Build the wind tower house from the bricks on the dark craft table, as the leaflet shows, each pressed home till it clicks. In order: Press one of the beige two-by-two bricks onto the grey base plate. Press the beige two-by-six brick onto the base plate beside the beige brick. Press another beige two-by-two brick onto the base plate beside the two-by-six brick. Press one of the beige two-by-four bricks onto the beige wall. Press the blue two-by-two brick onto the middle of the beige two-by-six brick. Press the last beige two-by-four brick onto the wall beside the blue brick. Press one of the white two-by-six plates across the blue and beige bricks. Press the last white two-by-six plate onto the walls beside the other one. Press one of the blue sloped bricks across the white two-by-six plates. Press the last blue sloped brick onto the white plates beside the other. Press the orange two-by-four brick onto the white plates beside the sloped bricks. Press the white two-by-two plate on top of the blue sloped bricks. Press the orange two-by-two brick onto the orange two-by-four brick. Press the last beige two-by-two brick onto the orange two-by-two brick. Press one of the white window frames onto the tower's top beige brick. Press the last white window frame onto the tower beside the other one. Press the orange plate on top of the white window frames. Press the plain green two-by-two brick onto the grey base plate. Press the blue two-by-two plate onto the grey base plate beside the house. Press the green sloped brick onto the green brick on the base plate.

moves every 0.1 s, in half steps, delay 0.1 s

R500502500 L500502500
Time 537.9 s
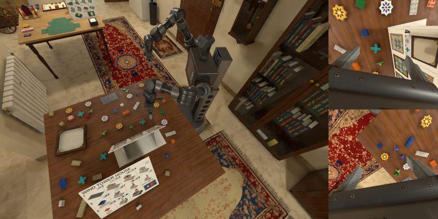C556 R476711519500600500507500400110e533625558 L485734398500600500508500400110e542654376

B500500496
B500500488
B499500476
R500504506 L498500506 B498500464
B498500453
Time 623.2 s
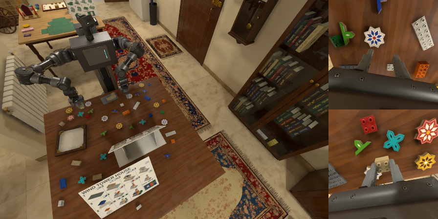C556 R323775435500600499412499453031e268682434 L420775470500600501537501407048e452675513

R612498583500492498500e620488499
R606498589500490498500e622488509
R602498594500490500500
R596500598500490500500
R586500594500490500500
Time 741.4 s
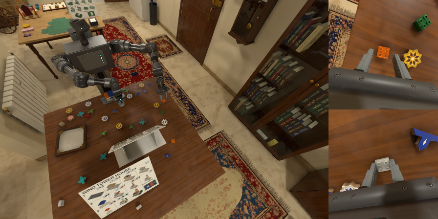C556 R407789452500600500415500448031e357695446 L514778468520594472419500442048e488693545

R502440500
R496422506500490500500
R490426512500476502500
R488448514500454502500
R486472514500438502500e455448471
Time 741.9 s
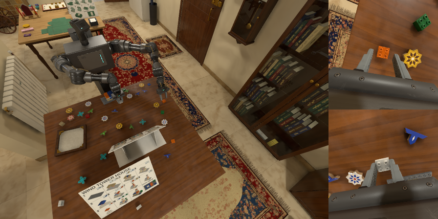C556 R406776453501600500419500442031e354685446 L514778468520594472419500442048e488693545

R486490516500428500500
R484494516500426500500
R482494518500426500500
R482494518500426502500
R482496518500426502500
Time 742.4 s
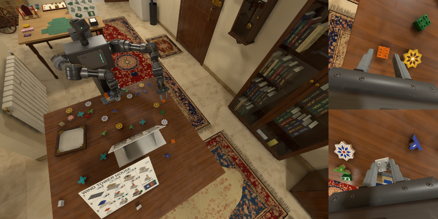C556 R402771457500600500460500409031e351676446 L514778468520594472419500442048e488693545

R482498520500426500500
R480496520500426500500
R480496518500426500500
R480496518500424502500
R480498520500426502500e458466479
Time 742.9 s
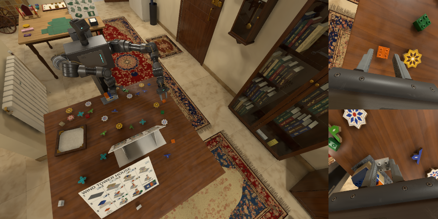C556 R395769462501600500529499404031e349670446 L514778468520594472419500442048e488693545

R482496520500426502500e458464481
R482496520500426500500e458468479
R480496518500426500500e458470479
R480496518500426500500
R480496518500426502500
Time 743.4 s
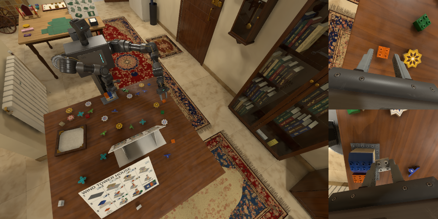C556 R390768467501600500581499442031e347664449 L514778468520594472419500442048e488693545

R482496520500426502500
R482496520500426502500
R480496520502426500500
R480496520500426500500
R482496518500426500500e462470487
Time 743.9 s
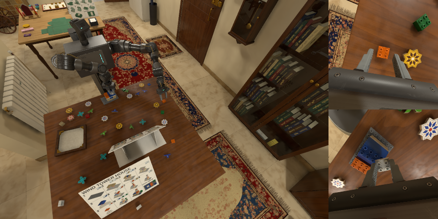C556 R384766472500600500600500502031e346659450 L514778468520594472419500442048e488693545

R484498516500428502500
R488502514500434502500
R490514512500456500500
R492524508500478500500
R498520504
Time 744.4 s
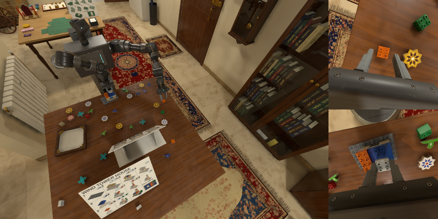C556 R379766476500600500583500556031e345656453 L514778468520594472419500442048e488693545

hold
hold
hold
R502502498500498500500
hold
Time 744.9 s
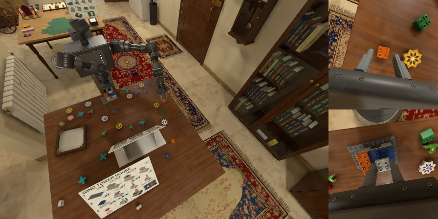C556 R378769476500600500581500558031e346657453 L514778468520594472419500442048e488693545

R502506500
R502514502
R502516502
hold
hold
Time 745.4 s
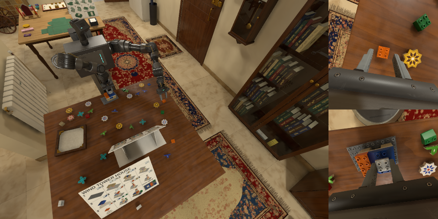C556 R378771477500600500581500559031e347658452 L514778468520594472419500442048e488693545

hold
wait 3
R504504502498502502500
hold
R504504502
R502506500
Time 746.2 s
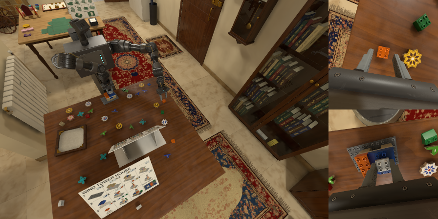C556 R378771477499600500581501558031e348659453 L514778468520594472419500442048e488693545

hold
R502512500
R502516500
R502522500
R502522500
